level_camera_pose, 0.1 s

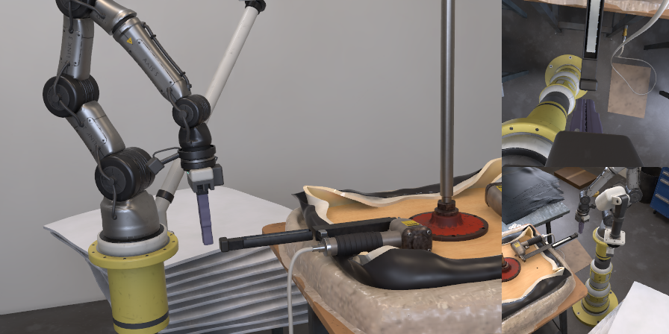R -110 465 1281, 4 100 -4, 21 -5 -98, 0. Camera 529, -2 25 97, 100 6 0
R473616570504600496521495402000

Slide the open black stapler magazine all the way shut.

R474619571506600496521495402005
